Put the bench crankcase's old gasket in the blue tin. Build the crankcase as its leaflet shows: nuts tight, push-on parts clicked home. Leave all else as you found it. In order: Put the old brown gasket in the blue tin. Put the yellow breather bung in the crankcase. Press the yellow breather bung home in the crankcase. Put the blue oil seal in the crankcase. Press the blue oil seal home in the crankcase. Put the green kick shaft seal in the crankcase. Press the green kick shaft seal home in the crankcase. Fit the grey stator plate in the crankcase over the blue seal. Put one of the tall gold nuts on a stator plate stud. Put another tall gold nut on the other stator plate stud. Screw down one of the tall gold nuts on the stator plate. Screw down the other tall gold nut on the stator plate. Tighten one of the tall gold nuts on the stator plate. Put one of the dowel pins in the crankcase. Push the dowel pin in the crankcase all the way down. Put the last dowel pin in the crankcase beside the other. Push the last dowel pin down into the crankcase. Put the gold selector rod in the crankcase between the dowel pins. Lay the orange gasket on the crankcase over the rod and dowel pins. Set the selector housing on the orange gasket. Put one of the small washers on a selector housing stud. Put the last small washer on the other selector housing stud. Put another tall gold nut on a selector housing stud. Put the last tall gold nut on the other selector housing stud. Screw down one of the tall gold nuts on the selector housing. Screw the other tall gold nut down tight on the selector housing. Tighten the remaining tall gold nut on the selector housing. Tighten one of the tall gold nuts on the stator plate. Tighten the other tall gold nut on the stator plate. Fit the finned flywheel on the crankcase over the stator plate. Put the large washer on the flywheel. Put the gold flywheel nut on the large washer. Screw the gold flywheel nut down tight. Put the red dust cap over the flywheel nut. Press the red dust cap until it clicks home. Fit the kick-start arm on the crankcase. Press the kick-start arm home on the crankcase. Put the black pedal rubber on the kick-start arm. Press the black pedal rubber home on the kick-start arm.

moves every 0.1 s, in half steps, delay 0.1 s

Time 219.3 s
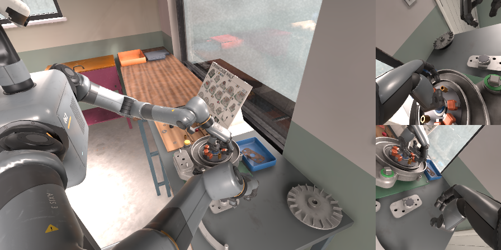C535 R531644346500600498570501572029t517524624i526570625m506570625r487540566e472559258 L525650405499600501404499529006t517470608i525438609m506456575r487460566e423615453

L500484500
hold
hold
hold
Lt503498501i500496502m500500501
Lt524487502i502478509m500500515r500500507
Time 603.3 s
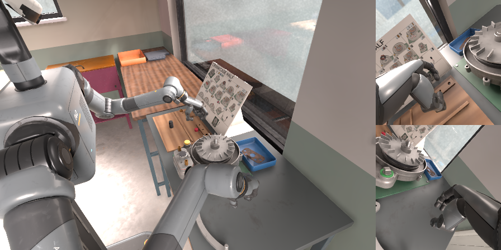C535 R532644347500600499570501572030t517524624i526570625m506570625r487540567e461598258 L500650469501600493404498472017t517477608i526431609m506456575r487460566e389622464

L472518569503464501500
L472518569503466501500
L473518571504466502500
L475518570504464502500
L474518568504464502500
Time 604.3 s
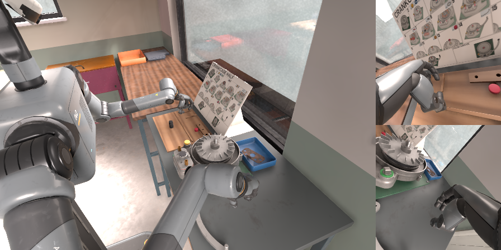C535 R532644347500600499570501572030t517524624i526570625m506570625r487540567e461598258 L486660508501600497444498418017t517477608i526431609m506456575r487460566e386625461

L475516567501464502500
L475516567504466502500
L474518565504466502500
L477516561501468502500
L480514552501474502500
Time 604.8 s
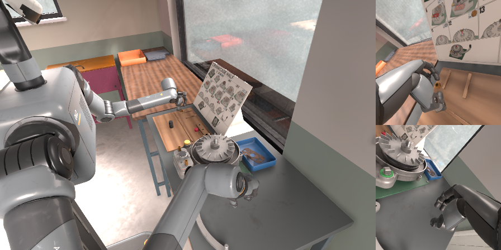C535 R532644347500600499570501572030t517524624i526570625m506570625r487540567e461598258 L479665526500600498473498404017t517477608i526431609m506456575r487460566e391624462

L485514540503480501500
L490518525503488501500
L496520512501494502500
L498516504
L498510501
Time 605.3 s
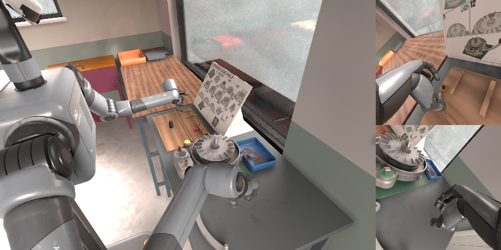C535 R532644347500600499570501572030t517524624i526570625m506570625r487540567e461598258 L476669532499600499484499401017t517477608i526431609m506456575r487460566e394624462

L500506500
hold
hold
hold
L500508500
L502518499501500497500
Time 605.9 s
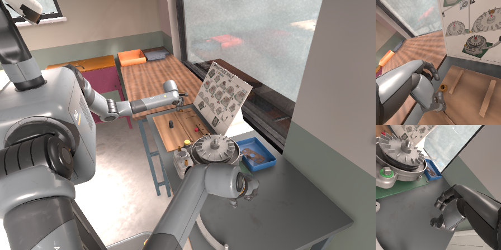C535 R532644347500600499570501572030t517524624i526570625m506570625r487540567e461598258 L476671532499600499484499401017t517477608i526431609m506456575r487460566e394624462

L502522499
L502520499
L502514499
L500508500
L500504500
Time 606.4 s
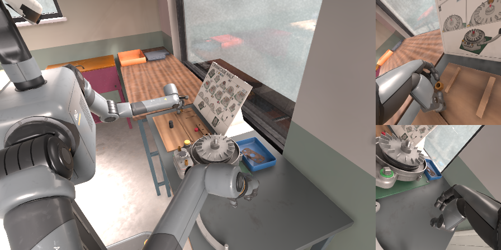C535 R532644347500600499570501572030t517524624i526570625m506570625r487540567e461598258 L477675532500600500484500401017t517477608i526431609m506456575r487460566e395624461

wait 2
Lt500498500i500503500
Lt500495500i500505500
hold
Li500505500
Lt500498500i500505500
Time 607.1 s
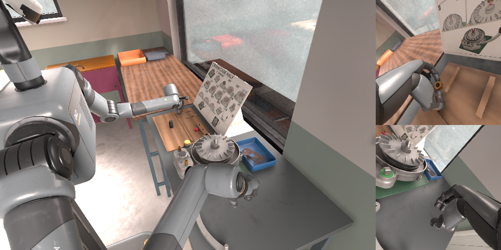C535 R532644347500600499570501572030t517524624i526570625m506570625r487540567e461598258 L477675532500600500484500401010t517473608i526436609m506456575r487460566e395624461

Lt500498500i500505500
Lt500499500i500503500
Lt500500499i500501499m500500499
Lt501499498i500502498m500500497r500500497
Lt501497498i500504498
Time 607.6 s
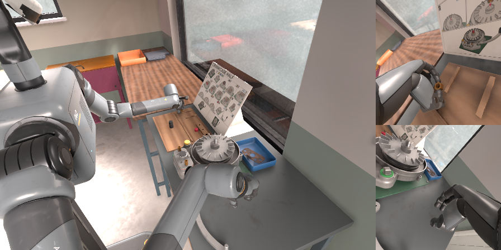C535 R532644347500600499570501572030t517524624i526570625m506570625r487540567e461598258 L477675532500600500484500401008t517472608i525439609m506456574r487460566e395624461

Lm500500497
Lt500497500m500500497r500500497
Lm500500497
L500498500m500500497r500500497
L500486500m500500497r500499498e495494508
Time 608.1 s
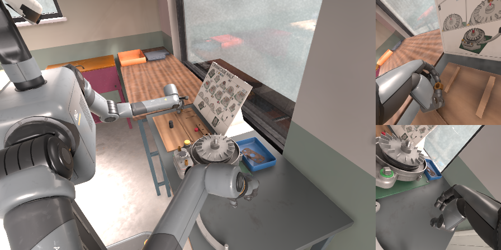C535 R532644347500600499570501572030t517524624i526570625m506570625r487540567e461598258 L477675532500600500484500401006t517471607i525440609m506456569r487459561e395624461

L501472494500502500500
L508464479500506500500
L515460460500510500500
L524464436500516500500
L530470418498520501500
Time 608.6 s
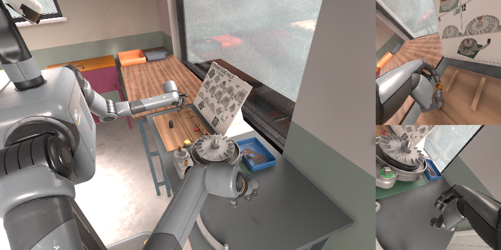C535 R532644347500600499570501572030t517524624i526570625m506570625r487540567e461598258 L479667526500600500478500402006t517471608i525440609m506456567r487459560e392625461

L533472409498522501500
L536472405500524500500e495508489
L536472405500524500500
L536472405498526501500
L536472405498526501500
